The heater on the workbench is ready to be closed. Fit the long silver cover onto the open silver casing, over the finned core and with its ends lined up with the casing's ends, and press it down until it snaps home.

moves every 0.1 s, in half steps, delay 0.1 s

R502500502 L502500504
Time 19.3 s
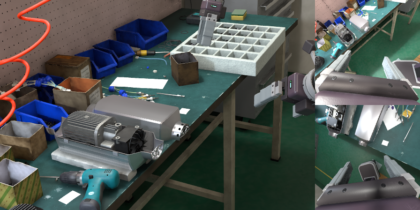C526 R525636626474593473491526596094e585541612 L556633507455561565588542522094e616538484

R500506500 L500504500
R502520504e496520498 L502518504e494522497
R503536506e498538500 L503534506e496538498
R503548506e496548500 L503546506e494550497
R502552504e492548501 L502552504e487552493
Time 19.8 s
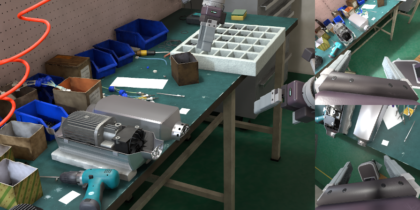C526 R524642626475593473491526596094e584545611 L556638507455561565588542522094e615542484

R502550502e494546501 L502550502e487550493
R502544502e496544498 L502542502e494546497
R500534502e500540496 L500532502e500540498
R502520502e501532494 L500520502e504532502
R502506502
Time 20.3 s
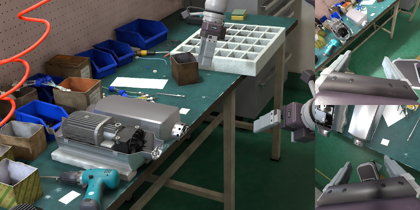C526 R524654626475593473491526596094e584556612 L556650507455561565588541522094e615554483

L502500504
L502500504
hold
hold
R496506504500500504460 L497504512495506505500
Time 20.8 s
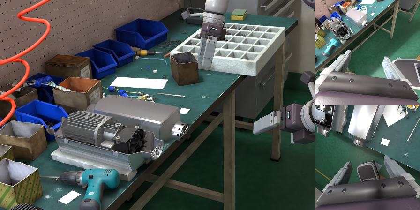C526 R524654626475593473491526596094e585558611 L556650507455561565588542522094e616556484

R493510505501500508460 L493510525491512507500
R489514505501500512460 L484516538485518512500
R483518506502502514460 L480520549480524515500
R481520506502502516460 L480520551480526516500
R483520508502502516481 L480520551480526516500
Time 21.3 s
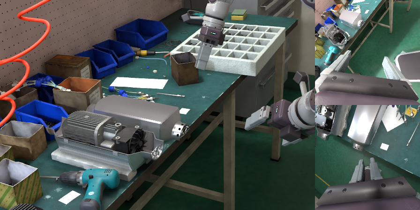C526 R521657626466590474490524597008e584559612 L552654516459566564586551502094e612557487

R485518508502500516500 L480520551478526517500
R483518508502500516500 L478522551478528517500
R483520506502502516500 L478522551480528516500
R483520506502502516500 L478520551480526516500
R483518506502502516500 L478520549480526518500
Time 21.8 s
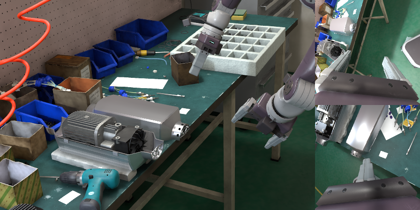C526 R516663627453585476487520597000e581562615 L545660529465572560574561470094e606561495

R483518508502502516500 L478520551480526518500
R483518508502502518500 L478520551478526517500
R483518508502500518500 L476520549478526517500
R483518506502500516500 L476520549480526518500
R483518506502502516500 L478520549480526518500
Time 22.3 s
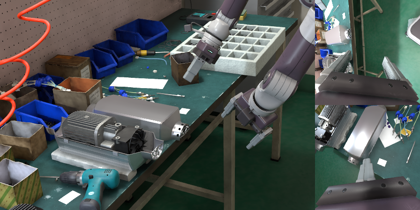C526 R511668629441578478485516598000e578566618 L539666543467578553553562442094e600565504

R483518506502502516500 L478520551478528517500
R485518508502502516500 L476520551478528517500
R485518508502502516500 L476520549480526516500
R485518506502502516500 L476520549480526518500
R483518506502500516500 L476520549480526518500
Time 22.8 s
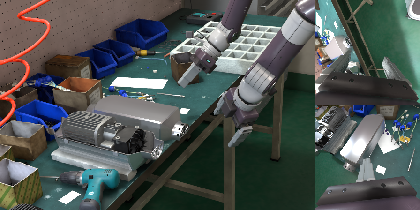C526 R506673630430569480485512598000e575572621 L532672556467583546527554420094e595571514

R483518508502500516500 L474520551480526516500
R483518508502502516500 L474520551480526516500
R485518506502502516500 L474518551478526519500
R485516506502502518500 L474518549478528519500
R485516508502502516500 L474518551480528516500
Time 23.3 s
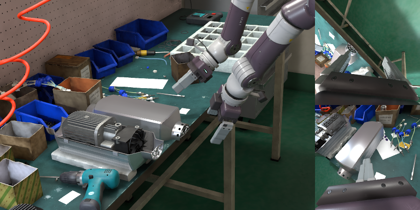C526 R501678631421559482484508598000e571580624 L525678569465586537497539408094e590578524

R485518508502502516500 L474520551480526516500
R485518506502502516500 L474520551480526518500
R485518508502502516500 L474518551480526518500
R485516508502500516500 L474518549480526516500
R483518508502500516500 L474520551478526517500
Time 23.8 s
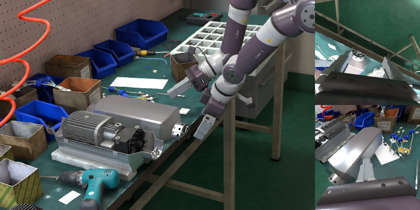C526 R496683632413547484484504599000e567590627 L518683582460587530469518407094e586587535

R485516506502502516500 L476520549480524516500
R492512503501502512500 L480514537486518514500
R498506500501500508500e525540475 L489508523489512511500e495526509
R500502500500500504500e516524482 L495504513495508507500e497518506
L499500506
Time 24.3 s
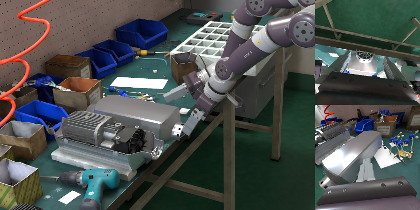C526 R492686633408537485484500599000e571602624 L512687591455586525452500412094e585599542

hold
hold
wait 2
R502502504 L504500504
R503502506 L505500505
hold
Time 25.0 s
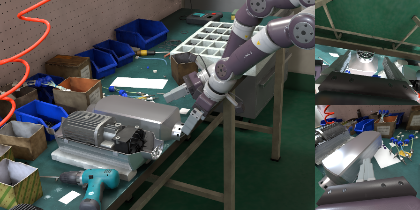C526 R492686633408537485484500599000e572603623 L512687592455585525451500413094e585599543

hold
hold
R500512498 L489516509503500510500
R496526496 L476532519508500519500
R493534495 L473538523513500521500
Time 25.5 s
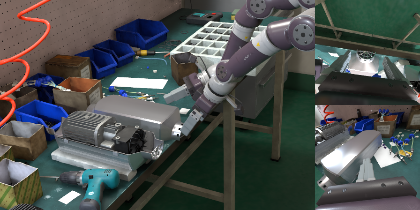C526 R492688633408537485484500599000e572604623 L511690593451583527451499413094e585601543

R495532495 L475536523513500521500
R499526494500498500500 L478530519510500519500
R500518496e501524492 L486520516508502515500e500536498
R500512498 L489512511507502511500
R500508500 L493510507505500507500
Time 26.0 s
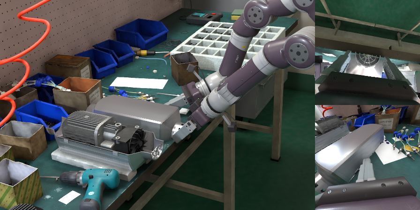C526 R491695631408537484483500599000e570611623 L504697598439571534451499413094e584613545

L496506502
hold
R502500502
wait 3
L504500500
hold
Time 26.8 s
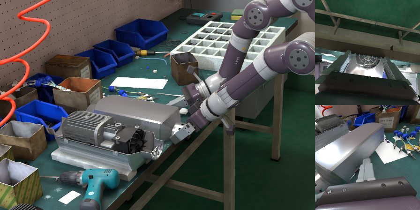C526 R491696631408537485484500599000e570612622 L503698598437569535451500413094e584616544

L504500500
hold
L504500500
hold
L504500500500500500460
L504500500500500500460
L504500500500500500460
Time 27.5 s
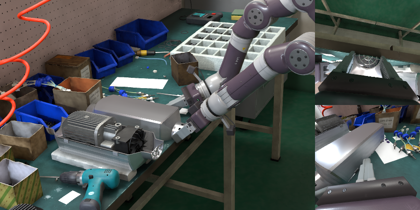C526 R491696631408537485484500599000e570612622 L503698598437569535451500413073e584616544

L504500500500500500490
L504496500498500498490
L504486500498500496490
L506476499495500495500
L508470497495500493500
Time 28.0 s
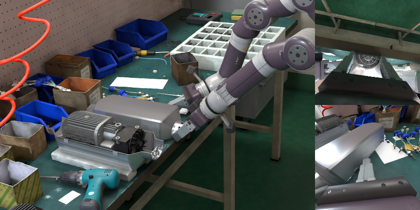C526 R491696631408537485484500599000e570612622 L503696598439571534451500413073e583614545

L508466497495500493500
L506456497493500489500
L508448497492500485500
L506450501492500485500
L500456504493500489500
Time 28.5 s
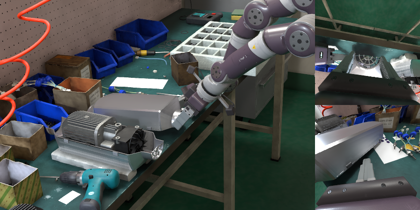C526 R491696631408537485484500599000e570612622 L504685597447579530451500413073e583605544

L499466506495500491500
L499476506497500494500
L500488504498500498500
hold
L502498502
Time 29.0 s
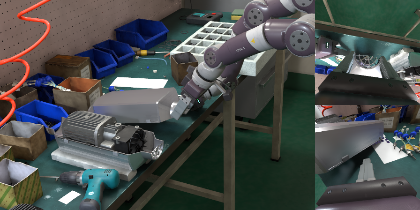C526 R491696631408537485484500599000e570612622 L504679598453584527451500413073e583604544

hold
hold
hold
hold
hold
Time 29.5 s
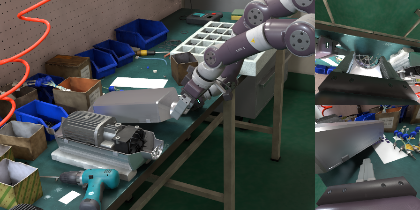C526 R491696631408537485484500599000e570612622 L504678598453584527451500413073e583604544

hold
hold
hold
hold
hold
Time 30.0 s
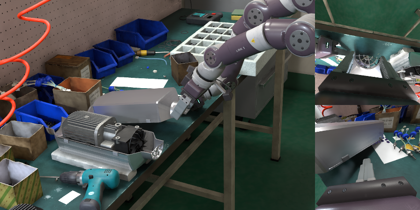C526 R491696631408537485484500599000e570612622 L504678598453584527451500413073e583604544

hold
hold
hold
hold
hold
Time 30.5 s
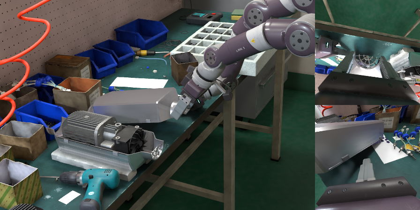C526 R491696631408537485484500599000e570612622 L504678598452584527451500413073e583604544

hold
hold
hold
hold
hold
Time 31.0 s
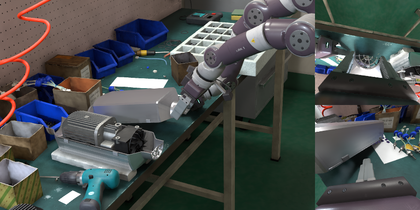C526 R491696631408537485484500599000e570612622 L504678598452584527451500413073e583604544

hold
hold
hold
hold
hold
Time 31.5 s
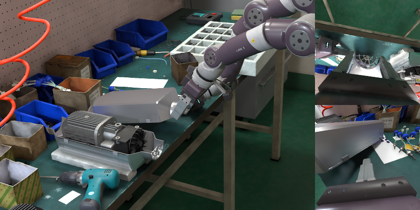C526 R491696631408537485484500599000e570612622 L504678598452584527451500413073e583604544

hold
hold
hold
hold
hold
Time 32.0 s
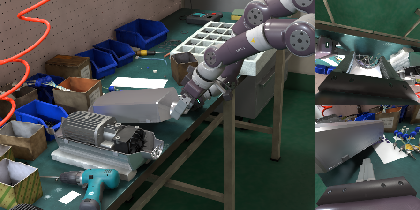C526 R491696631408537485484500599000e570612622 L504678598452584527451500413073e583604544

hold
hold
hold
hold
hold
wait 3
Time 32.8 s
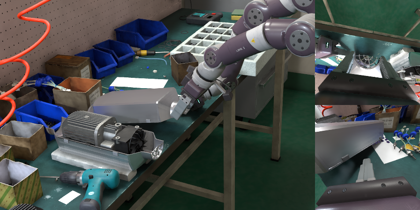C526 R491696631408537485484500599000e570612622 L504678598452584527451500413073e583604544

hold
hold
hold
hold
hold
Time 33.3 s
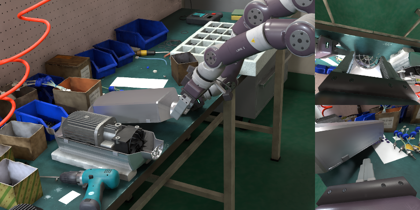C526 R491696631408537485484500599000e570612622 L504678598452584527451500413073e583604544

R503500490500498500500e499502490
R503498477500496500500e498502484
R491496471500494500500e492502483
R479494472500492500500e486504484 Le496506498
R482494480
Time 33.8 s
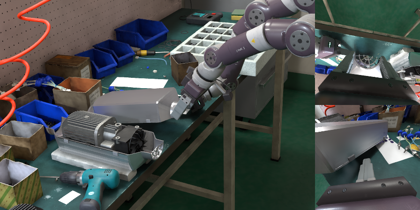C526 R490695626409537482481500598000e570612620 L504678598452584527451500413073e583605544

R491492489500496500500
R498490496
R500486500
R502484502 L502492502
R502482502 L502484500
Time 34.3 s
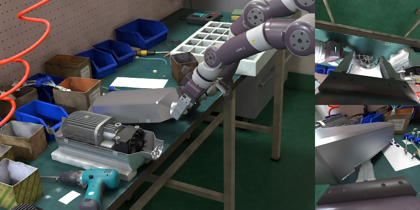C526 R487693623410538480478500598000e569611618 L504678598452584527451500413073e583604544

R500474502 L502476500
R500468502 L502472500
R500470502 L502474502
R502478502 L504482502
R502488502 L504490502
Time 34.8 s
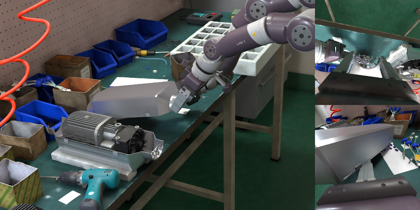C526 R487687623410538480478500598000e570606617 L504672598453584527451501413073e584601543

L502498502
hold
R500498502
R502496502 L502500502
R502488500 L504490500
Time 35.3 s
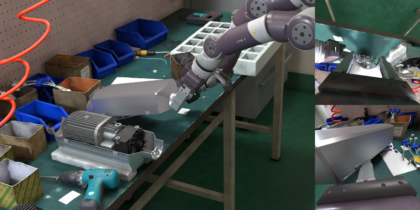C526 R487685623410538480478500598000e571604617 L504671598452584527451501413073e584600543

R504478498 L504480496
R503462494 L505466493
R503450490 L505452489
R500436482 L502440482
R495430472 L497432472
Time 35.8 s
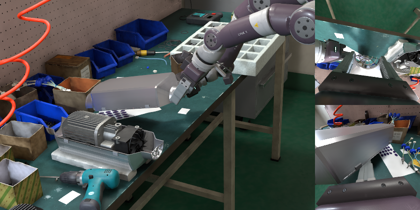C526 R487678621410538480478500598000e573598615 L504663596452584527451500413073e586595541

R487434461 L489436461
R480440450498500500500 L480444450
R473452441 L473458441
R468466435 L468470435
R468476433 L466482434
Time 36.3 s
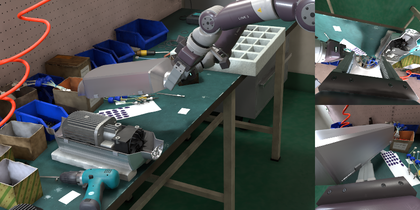C526 R482662610409537480479500598000e576587605 L500647584453584528450501413073e586585533

R468482431 L464488432
R465488430 L461494430
R466494432 L461500430
R466498432 L461504430
R464500432 L461506430
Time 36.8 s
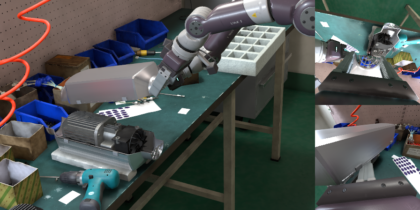C526 R472659591410538480478500598000e573586595 L490644565453584528450501413073e581585523

R466508434 L464514432
R471518443 L469524439
R484530466 L479536462
R497536488 L494542487
R504532502 L502538500
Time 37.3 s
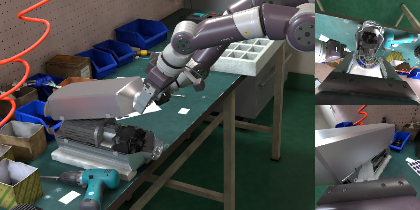C526 R463663574410538480478500598000e567593587 L481648549453584528450501413073e575590515

R505520505 L504526502
R502510504 L504514502
R502502504500502500500
hold
R502496504
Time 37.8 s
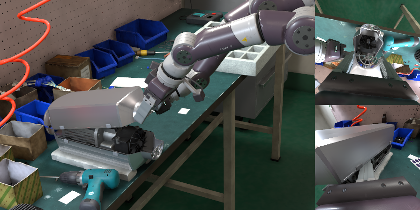C526 R463669574409537480479500598000e565597587 L480654549452584527451501413073e575592516

hold
R502498504 L502504502
R503502506 L502506504
R503504506 L504508504
R502506504 L504510502
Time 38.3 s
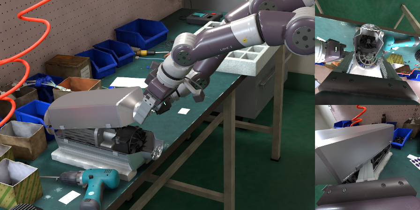C526 R463669574409537481479500598000e565597587 L480654549452583528451501413073e574592516

R502506504 L504508502
R502506504 L504508502
R502506504
R505508505 L504504502
R514506516
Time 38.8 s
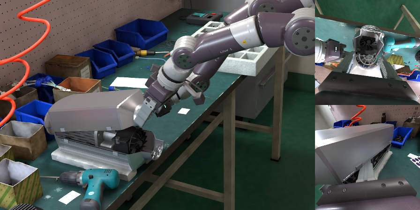C526 R463671575409537480479500598000e564598587 L480656549452583527451500413073e574592516

R526506529
R535500542
R540492550 L502498502
R533488540 L504508502502500504500
R521490526 L508522499505500507500
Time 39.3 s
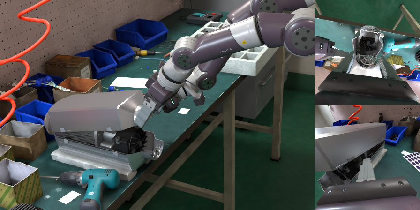C526 R470671583409537480479500598000e568596591 L480657549452584527451500413073e574593516

R512494515 L512536499507500511500
R507496507 L514546498508500513500
R505496505 L512548499508500513500
R502498504 L510544497507500511500
L508532497505500509500
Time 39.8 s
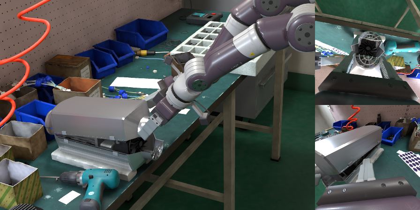C526 R473669586409537480479500598000e570593593 L482667548444576532451500413073e575590515

L506522499503500506500
L506510499
hold
L504500502
hold
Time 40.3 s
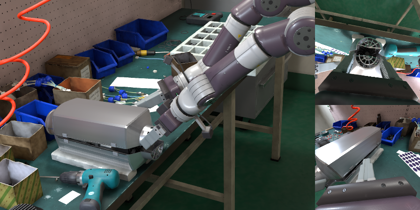C526 R473669586409538480479500598000e570593593 L482672548440573534451500413073e574592514

hold
R500478498502494496500 L506502501500498502500
R497456492503490490500 L506506501
R488432485506484483500 L506508501500500502500
R475422475510478479500 L506510501502500502500
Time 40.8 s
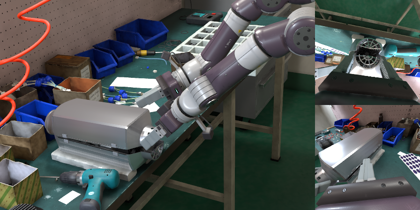C526 R472665585412541478475500597000e571589593 L482673548439572534451500413073e574592515

R450444468509478475500 L506512499502500502500
R427474462509478475500 L506510499500500502500
R416498458509478475500 L504510500500500502500
R416510458509478477500 L504508502
R439520461510482481500
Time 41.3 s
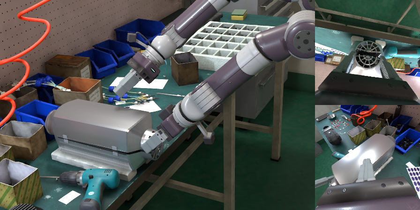C526 R457653575429561466456499590000e558580592 L483675547438570535451500413073e574594514

R462524466508486485500
R481520474503492492500
R492518481501494494500
R499510490
R502504500
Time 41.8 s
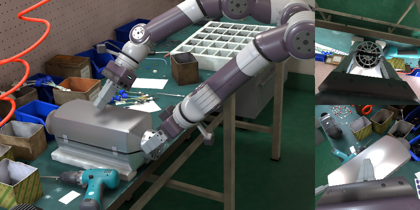C526 R446658567442572462446500584000e546593589 L483675547438570535451500413073e574594514

hold
hold
hold
R504500502
hold
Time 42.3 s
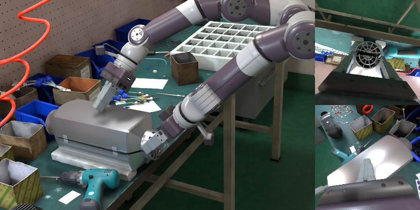C526 R445659567442572462446500584000e546594588 L483675547438570535451500413073e574594514

R506500501
hold
hold
hold
L504502502500500502508
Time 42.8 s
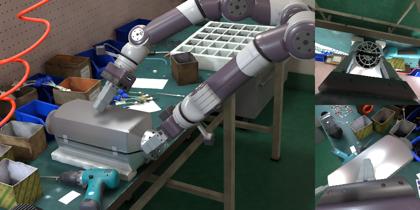C526 R446659566442572462446500584000e546594588 L483675547438570535451500413073e574594514

L506504501
L506506501500500502500
L506510501
R504502502 L504512502500500502500
R502506502 L504514502
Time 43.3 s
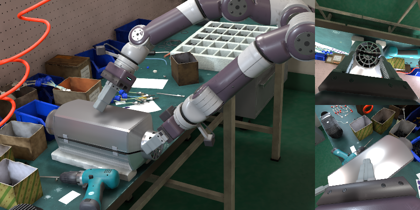C526 R446659566442572462446500584000e546594588 L483676547437569536451500413073e575594514

R502508504 L504516502
R500508504
R502508504
R502512502
R502514502 L506516501
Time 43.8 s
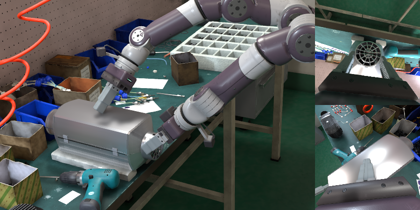C526 R446660566441572462446500584000e546595588 L483676547436567536451501413073e575595514

R502518504
R502520504
R504524504
hold
L504516502498500498500
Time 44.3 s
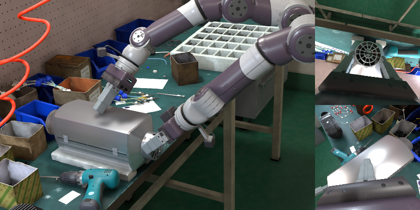C526 R446660566440571462446500584000e545595588 L483676547436567536451500413073e575596514

hold
hold
hold
hold
hold
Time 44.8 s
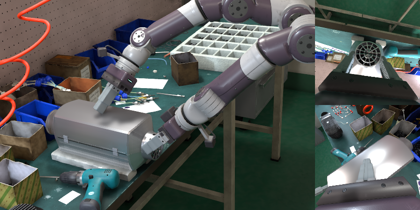C526 R446660566440570462446500584000e545595589 L483676547435567536451500413073e575596514

hold
hold
hold
hold
hold
